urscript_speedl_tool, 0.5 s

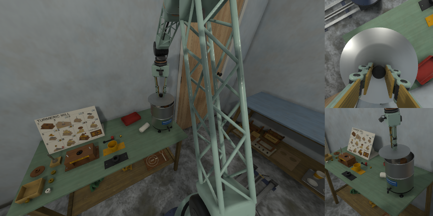R -12 440 805, 0 100 1, -99 0 13, 32. Camera 1588, 0 59 81, 100 0 0

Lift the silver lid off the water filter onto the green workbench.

speedl(in_tool([0.214, 0.049, -0.020, 0.00, 0.00, 0.00]), a=5)
rq_move(223)
